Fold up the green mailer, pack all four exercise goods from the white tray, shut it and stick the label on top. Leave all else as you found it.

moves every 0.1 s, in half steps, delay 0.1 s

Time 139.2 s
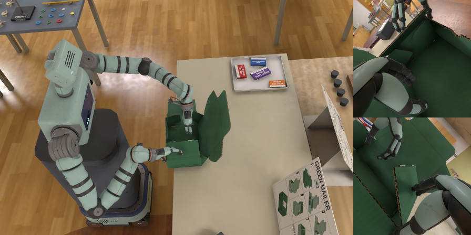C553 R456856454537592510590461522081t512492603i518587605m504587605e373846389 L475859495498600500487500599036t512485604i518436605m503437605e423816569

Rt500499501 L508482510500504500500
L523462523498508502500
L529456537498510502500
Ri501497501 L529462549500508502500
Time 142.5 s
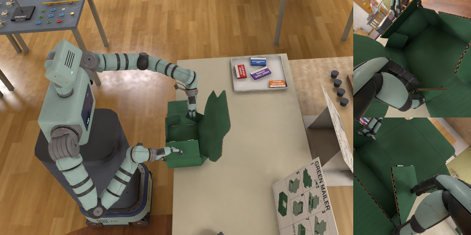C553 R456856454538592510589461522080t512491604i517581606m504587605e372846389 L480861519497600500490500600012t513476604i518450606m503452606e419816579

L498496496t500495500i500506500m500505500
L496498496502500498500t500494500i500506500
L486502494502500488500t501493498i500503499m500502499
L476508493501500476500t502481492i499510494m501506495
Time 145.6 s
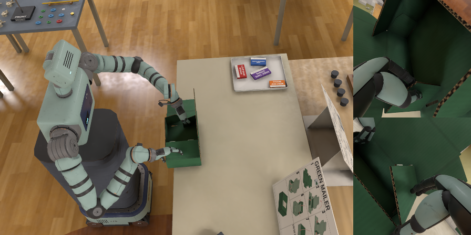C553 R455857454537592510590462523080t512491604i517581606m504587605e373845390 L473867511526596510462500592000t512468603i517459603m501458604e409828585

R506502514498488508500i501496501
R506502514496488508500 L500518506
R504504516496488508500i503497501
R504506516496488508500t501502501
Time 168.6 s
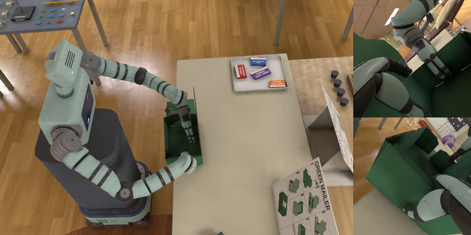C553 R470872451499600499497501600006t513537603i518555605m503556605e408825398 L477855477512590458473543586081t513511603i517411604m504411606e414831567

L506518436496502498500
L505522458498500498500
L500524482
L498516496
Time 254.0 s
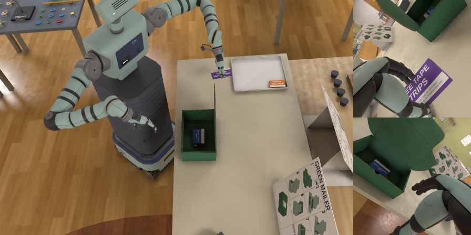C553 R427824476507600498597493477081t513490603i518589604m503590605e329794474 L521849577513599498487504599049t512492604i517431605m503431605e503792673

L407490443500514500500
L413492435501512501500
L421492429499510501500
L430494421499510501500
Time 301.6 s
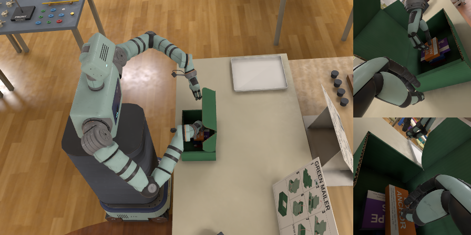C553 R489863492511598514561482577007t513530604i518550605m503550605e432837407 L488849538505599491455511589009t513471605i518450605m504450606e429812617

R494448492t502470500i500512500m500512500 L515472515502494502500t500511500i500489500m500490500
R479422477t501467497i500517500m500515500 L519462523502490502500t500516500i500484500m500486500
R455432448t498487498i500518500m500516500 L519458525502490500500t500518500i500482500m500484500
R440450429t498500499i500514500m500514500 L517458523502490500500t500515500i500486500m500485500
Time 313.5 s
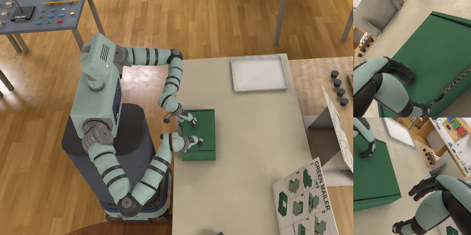C553 R482829447502600501582497557054t513506604i518573606m503573606e421799373 L474856497489599500401489506053t512493604i518426605m503429605e462808573

R495498482496480502500t500506500i500491500m500490500 L498500500
R492498470494468504500i500490500m500490500
R492498466494464504500t500505500i500496500m500494500
R492500466494464504500t500504500i500496500m500497500
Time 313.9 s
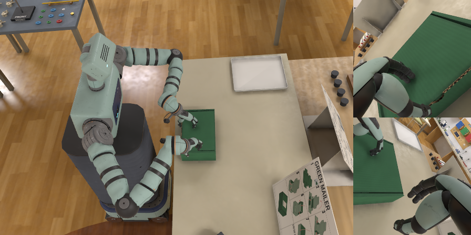C553 R481829443501600499573500568042t513511604i518566606m503565606e419797371 L474856497489599500401489506055t512494604i518427605m503427605e462808573

R492500466492464504500t500504500 Lm500500501
R490498466492464504500t500501500i500499500 Li501501501
R490498468492464506500t500505499i500496499m500498499
R492500468492464504500t500502500i500499500m500500499
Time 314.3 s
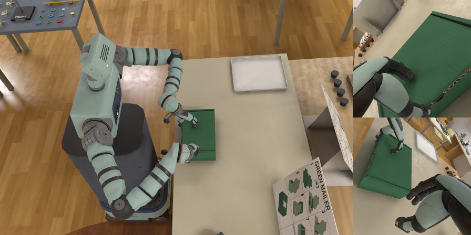C553 R479830435499600494552506585035t513514604i518562606m503562606e416795369 L474856497490599500401490506055t512494604i518427605m503427605e462808573

R492500466492464504500 Lm500499500
R490500466492464504500i500501500m500501500
R490500466492464502500 Li501500500
R490500466492464500500
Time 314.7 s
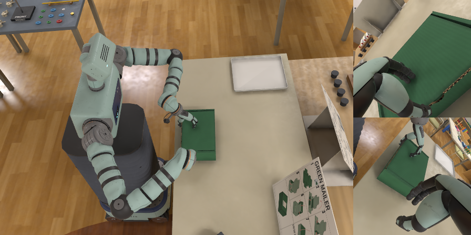C553 R478830427498599488526512596033t513516604i518561606m503562605e416795369 L474856497490599500401490506055t512494604i518427606m503427605e463808573

R490502468490466501500
R490502468490466501500
R490502468492464500500
R490502466492464498500
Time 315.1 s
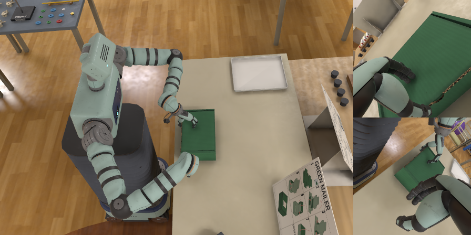C553 R476831419502598482499518598033t513516604i518562605m503562605e416794369 L474856497490599500401490506055t512494604i518427606m503427605e463808573

R490502466490464499500 Li501500499
R490504468490464499500
R490504468490464499500
R490502466492466498500 L498490502m501499501
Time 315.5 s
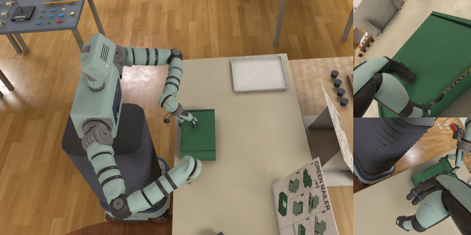C553 R474833411509597478471524593033t513516604i518562605m503562605e416793369 L474856497490599500401490506055t512494604i518427605m503427605e463808573

R488502467492466498500e498506500 L498464504i499500500
R488504467492464496500 L505446514500508500500
R488504467492464494500 L516454537500522498500
R488504469494464494500 L527470557498530498500m499501499
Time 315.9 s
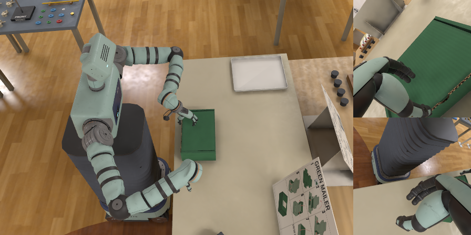C553 R473834403518595476448530580033t513516604i518562605m503562605e414793368 L474850498489599501401489508056t512494604i518427605m504426606e463804575

R488506471494464494500 L529482565498534498500
R488506469494464494500 L531488564498536498500
R488506465494464494500 L531490564498536498500
R488506465494466494500 L529488563498536498500
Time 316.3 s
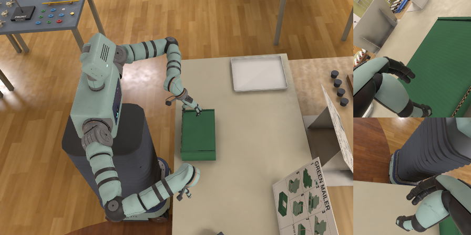C553 R471836396529593478429536561033t513516604i518562605m503562605e410793367 L481846511491600502406491533055t512495604i518427605m503427605e456803593

R488506465494466494500 L531488562498536496500
R488506465494464494500 L531490564498536498500
R490508464494464492500 L529490565498536498500
R490508464496466492500 L529488565498538498500
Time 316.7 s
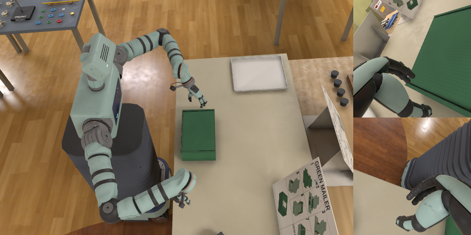C553 R469838387538591484417541538033t513516604i518562605m503562605e405794366 L488844525493600502419493558055t512495604i518427605m503427605e446800608

R488508465498464492500e476524497 L531488564498538498500
R488508465498464492500e476532499 L531488562498536496500
R490510464500466492500e472532499 L529490563498536496500
R490510462500464492500e474532501 L529490565498536498500
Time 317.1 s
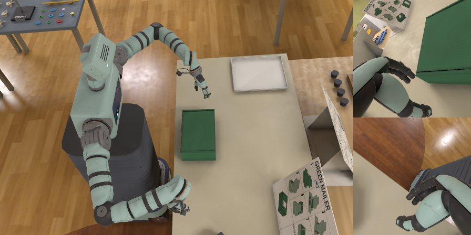C553 R468840380547588494413547514033t513516604i518562605m503562605e399799365 L496841539495600502438496578055t512495604i518427605m503427605e439796615

R490510462498464492500 L531488564498536498500
R490512464498466492500 L531488564500536496500
R490512464500466492500 L529490563500538496500
R490510462500464492500e480530507 L529490563498538498500
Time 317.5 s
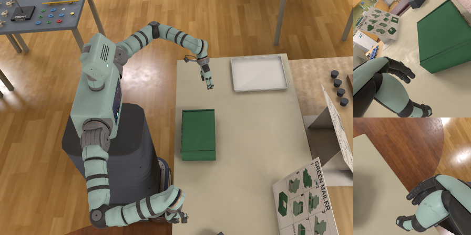C553 R466843371552585508415552490033t513516604i518562605m503562605e393806365 L503839554498600501462499592055t512495604i518427605m503427605e437796617

R490510464500464492500e482526507 L531490562498536498500
R492508470500470492500e489532511 L525490553500530498500
R495504484498484496500e498522508 L511494525502516498500
hold
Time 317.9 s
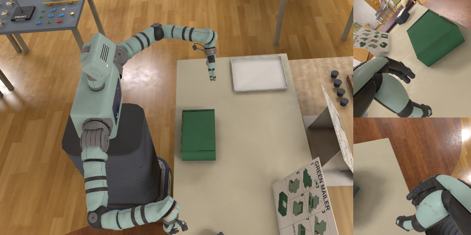C553 R464846364553582523424557469033t513516604i518562605m503562605e388813367 L510838567499600499488501599055t512495604i518427605m503427605e441797613

hold
hold
hold
R498496502
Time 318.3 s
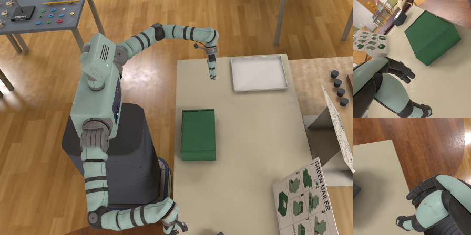C553 R464846364552582523425557467033t513516604i518562605m503562605e388814367 L510838567500600500489500599055t512495604i518427605m503427605e442797613

R500494502
hold
hold
hold
B499495503
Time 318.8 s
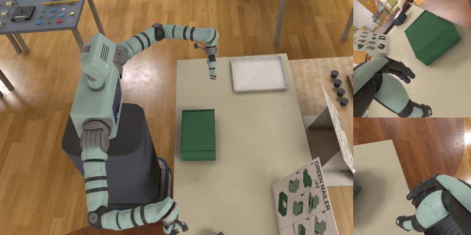C553 R465846364552582523425557467033t513516604i518562605m503562605e388814367 L510838567500600500489500599055t512495604i518427605m503427605e442797613

B497484508
B494471514
B491460519
R494504488 L494490488 B490451523
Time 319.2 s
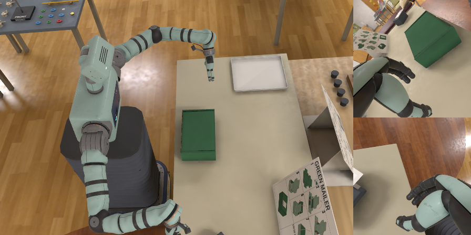C553 R467845359552582524426557464033t513516604i518562605m503562605e390814361 L506838564499600499486501599055t512495604i518427605m503427605e437797608

B489444527
B488441529
B489441529
B489444527
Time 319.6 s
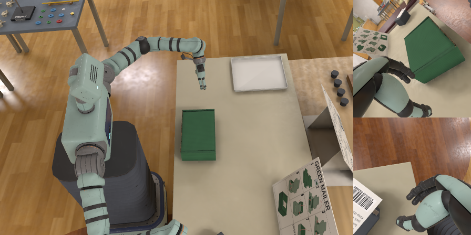C553 R472846341550582529429557458033t513516604i518562605m503562605e395814339 L494837549500600500478500598055t512495604i518427605m503427605e422797589

B490450524
B492459520
B494470515
B496482509
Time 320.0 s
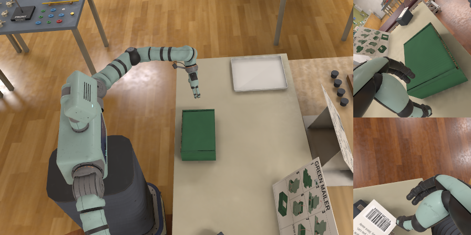C553 R478846327547582533432557454033t513516604i518562605m503562605e402814319 L485837536500600500471500596055t512495604i518427605m503427605e410797570

hold
hold
hold
hold
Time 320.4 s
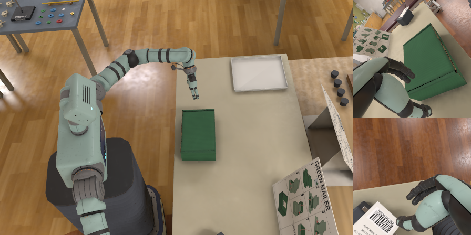C553 R479845327547582532433557453033t513516604i518562605m503562605e404813315 L484838536500600500470500595055t512495604i518427605m503427605e408797566

hold
hold
hold
hold
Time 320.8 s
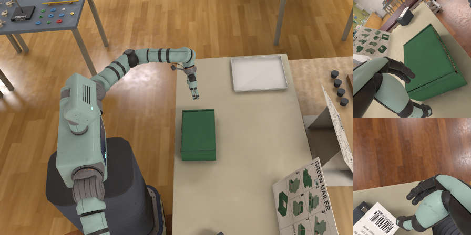C553 R479846326547582533433557453033t513516604i518562605m503562605e403814315 L484837535500600500470500595055t512495604i518427605m503427605e408797567

R505528509
R512558516
R516560516
R518550515
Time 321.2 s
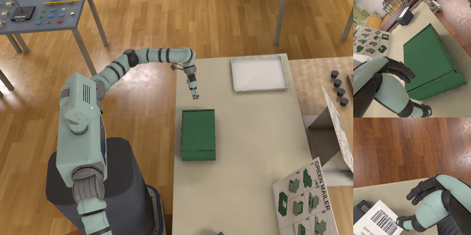C553 R481854329547582533433557453033t513516604i518562605m503562605e405819318 L484838535500600500470500595055t512495604i518427605m503427605e408797567

R520530517
R519510519e525520522
R521500519
R522496517
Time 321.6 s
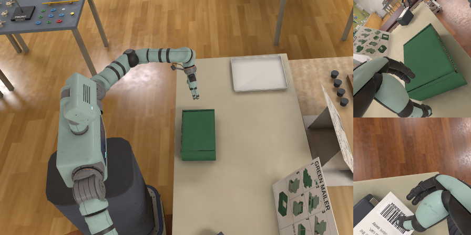C553 R486860332547582533433557453033t513516604i518562605m503562605e409826324 L484838535500600500470500595055t512495604i518427605m503427605e408797567

R513496510
hold
hold
hold
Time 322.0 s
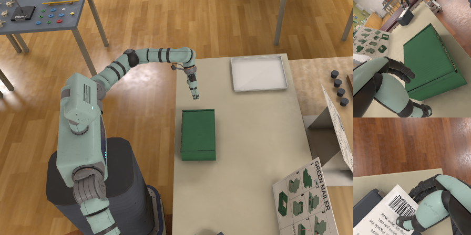C553 R488860334547582533433557453033t513516604i518562605m503562605e412827325 L484838535500600500470500595055t512495604i518427605m503427605e408797567

hold
Rt500503500i500498500m500498500
Rt500505500i500495500m500496500
Rt500505500m500496500
Rt500505500i500495500m500496500
Rt500504500i500495500m500496500
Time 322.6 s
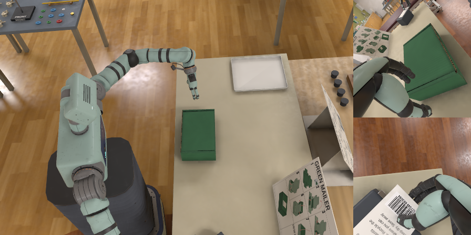C553 R488860334547582533433557453026t513520604i518558605m503559605e412827325 L484838535500600500470500595055t512495604i518427605m503427605e408797567

Rt500504500m500496500
Rt500504500i500495500m500496500
Rt500504500i500495500m500496500
Rt500504500i500495500m500496500
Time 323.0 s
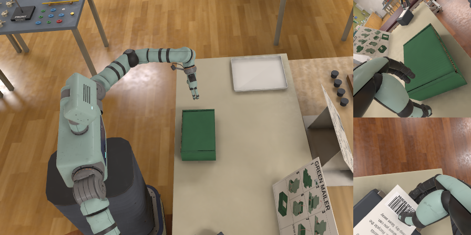C553 R488860334547582533433557453017t513525604i518553605m503555605e412827325 L484838535500600500470500595055t512495604i518427605m503427605e408797567

Rt500504500i500495500m500496500
Rt500501500i500495500m500495500
Rt500499500i500494500m500495500
Ri499498499m500495500
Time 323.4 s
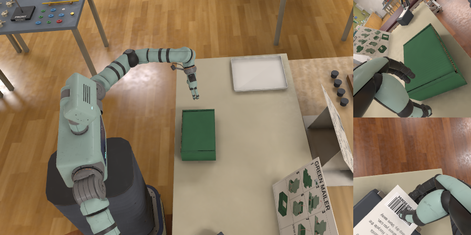C553 R488860334547582533433557453010t513527605i518549606m503550605e412827325 L484838535500600500470500595055t512495604i518427605m503427605e408797567

Rm500495500
Rm500495500
Rt500506499i500495499m500500499
Rt501511497i500491498m500499499
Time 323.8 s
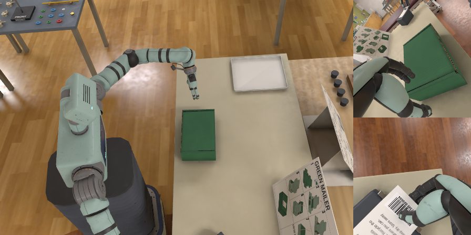C553 R488860334547582533433557453007t513526605i517548605m503544605e412827325 L484838535500600500470500595055t512495604i518427605m503427605e408797567

Rt501517495i499486496m501498498
Rt501516494i499487495
Rt501517494m500497499
Rt501518494i499492497m500498499
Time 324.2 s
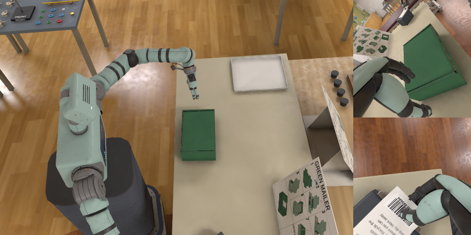C553 R488860334547582533433558453001t513528604i517542605m504542604e412826325 L484838535500600500470500595055t512495604i518427605m503427605e408797567

Ri499494498
Rt501517494
Rt501516494
hold
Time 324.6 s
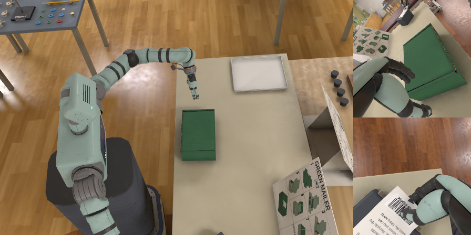C553 R488859334548582533433558453000t513530604i517541605m504541603e412826325 L484838535500600500470500595055t512495604i518427605m503427605e408797567

hold
hold
hold
R498502500
R498492500
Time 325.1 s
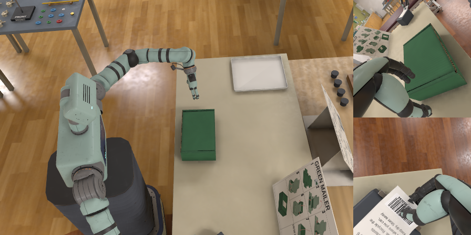C553 R488859334548582533433558453000t513530604i517541605m504541603e412826325 L484838535500600500470500595055t512495604i518427605m503427605e408797567

R498482502
R496472499t501516494m500497499
R494464499
R494454499
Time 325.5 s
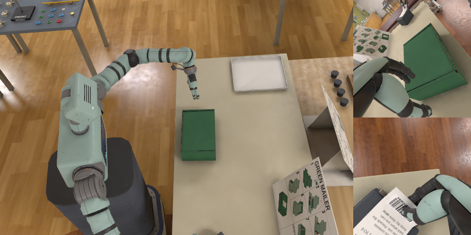C553 R489855334547582533433557453000t513533603i517541605m504542604e413824323 L484838535500600500470500595055t512495604i518427605m503427605e408797567

R498448500t501513495i499492497m500495497
R500442500
R500436500
R498428500
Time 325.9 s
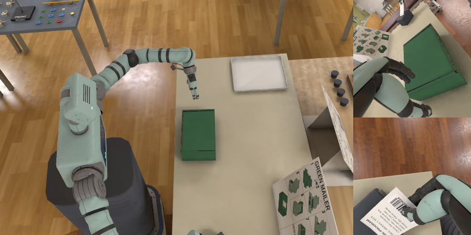C553 R488844334547582532433557453000t512533603i516541605m503541603e414814319 L484838535500600500470500595055t512495604i518427605m503427605e408797567

R496428499e508446487
R496454499
hold
hold
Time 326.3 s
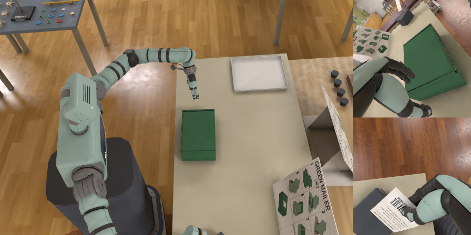C553 R488833334547582532433557453000t512533603i516541605m503541603e415803316 L484838535500600500470500595055t512495604i518427605m503427605e408797567

hold
hold
hold
hold
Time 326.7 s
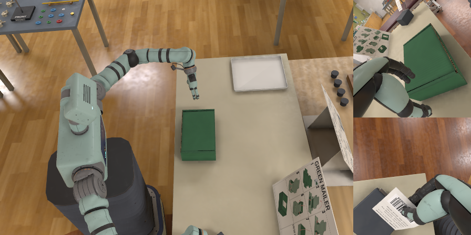C553 R488833334547582533433557453000t512533603i516541605m503541603e415803316 L484838535500600500470500595055t512495604i518427605m503427605e408797567

hold
hold
R496492544501506496500 Lt500494500i500507500m500505500
R493486588501512494500 Lt500488500i500513500m500511500
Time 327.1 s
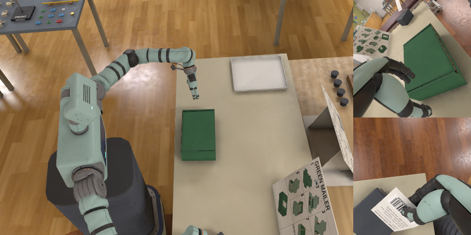C553 R488833335548582532433558454000t512533603i516541605m503541603e415803316 L484838535500600500470500595055t512494604i518427605m503427605e408797567

R491482602503512494500 Lt500487500i500513500m500512500
R491482604503512492500e534494515 Lt500489500i500512500m500512500
R491484604503512492500e540498520 Lt500490500i500511500m500512500
R493486602503512492500e547496525 Lt500491500i500510500m500512500
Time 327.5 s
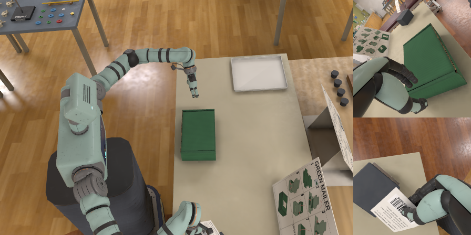C553 R487830357555579528432561461000t512533603i516541605m503541603e420800317 L484838535500600500470500595028t512482604i518442605m503440605e408797567

R493488602503514492500e554498532 Lt500491500i500504500m500505500
R491490604505514495500t500513495m501495497e557504539 Lt500497500i500504500m500504500
R493490606503512494500 Lt500496500
R493492606503512492500 Lt501497499
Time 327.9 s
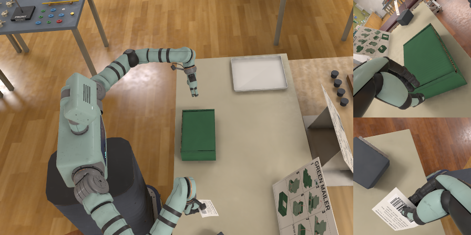C553 R486828380561576522431565469000t512533603i516541605m504541603e431799324 L484838535500600500470500595012t513473605i518449605m503449605e408797567

R491496604503512492500 Lt501488496i500507497m501505498
R491496604501512492500 Lt500498500i500501500m500501500
R493496604501512492500e563504578 Lt500493498i500505499m500503499
R493496604503512494500e558504585 Lt501490496i500506498m500503499
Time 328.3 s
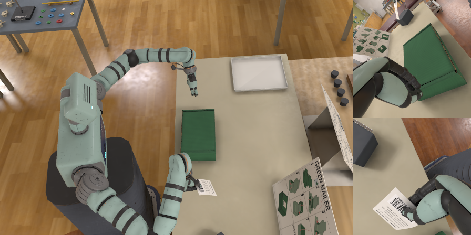C553 R485828403568572516432569475000t512533604i516541605m504541603e445798337 L484838535500600500470500595002t513467603i518453604m504452604e408797567

R491498604503512494500e552498588 Lt500504501i500497501m500499501
R491496602501512492500e547494592
R491496602501512492500e540494597 Lm500497501
R491498604503512492500e532494600
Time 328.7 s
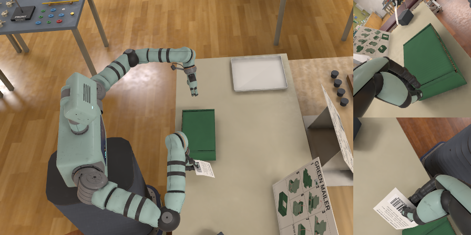C553 R484828426573568509434573482000t512533604i516541605m504541603e457797357 L484838535500600500470500595005t513469604i518451605m503451605e408797567

R493500602503514492500e523496602
R493502602501514492500e517498606 L501498492
R491504602501512492500e509500606 L515500464
R492506600501512492500e499502605 L532504434
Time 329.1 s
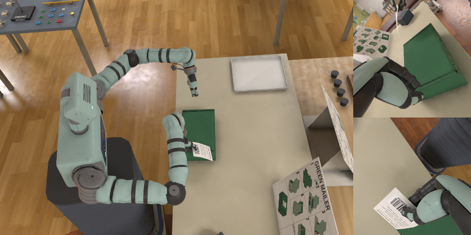C553 R483828449577564501437577489000t512533604i516541605m504541603e463795380 L485838534500600500470500595008t513471604i518450605m503451605e408797566

R494508600501512492500m500494497e488504607 L542506421
R494510600501510492500e478506608 L542506419
R492510600501510492500e470508607 L536508418500500498500
R490514598501512492500 L530508417
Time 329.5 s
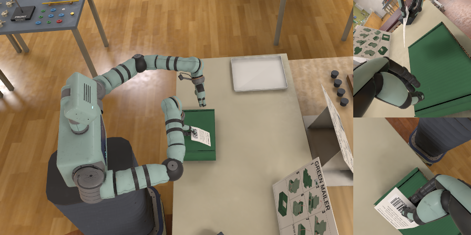C553 R483831471580560493440580494000t512532604i516541605m504540603e461794404 L494840517499600500470500596008t513471604i518450605m503451605e418799559

R490528581502510488500 L520512416
R489542559502506484500 L513514413
R489552531502502484500e475520533 L507518410
R491554507500500484500e490508511 L502516417
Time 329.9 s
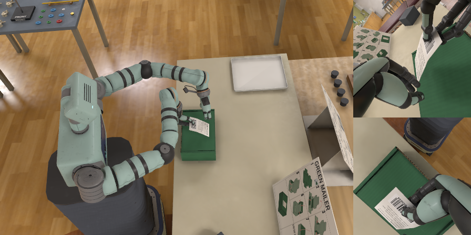C553 R481839488584553487447585498000t512532604i516541605m504540603e452797424 L499844499500600500470500596008t513471604i518450605m503451605e427802550

R492534497501498490500e498504502 L500508447
hold
hold
hold
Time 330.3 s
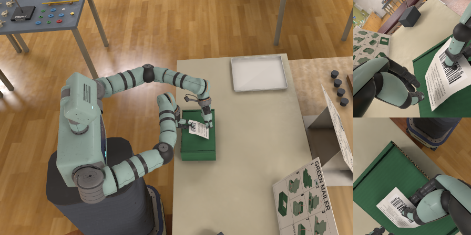C553 R480845488587547487452588498000t512532604i516541605m504540603e451798425 L499846490500600500470500596008t513471604i518450605m503451605e430804545

hold
hold
R501498494 L499496496
R501498492
